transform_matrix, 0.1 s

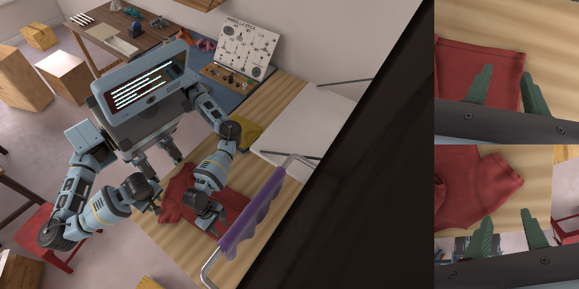R 378 -191 930, -8 6 -100, 20 -98 -8, 40. L 622 -48 869, 47 14 -87, 16 -98 -7, 40. Base. Camera 849 -224 1854, -45 37 -81, 67 74 -4
right matrix: 0.976 0.205 -0.075 0.378 0.209 -0.976 0.062 -0.191 -0.061 -0.077 -0.995 0.930; gripper: 0.040
left matrix: 0.869 0.157 0.469 0.622 0.102 -0.985 0.141 -0.048 0.484 -0.074 -0.872 0.869; gripper: 0.040
base: 0.000 0.000 0.000

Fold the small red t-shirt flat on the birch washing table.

right matrix: 0.953 0.300 -0.054 0.382 0.302 -0.953 0.040 -0.194 -0.039 -0.055 -0.998 0.919
left matrix: 0.868 0.167 0.468 0.629 0.116 -0.984 0.137 -0.051 0.483 -0.065 -0.873 0.864
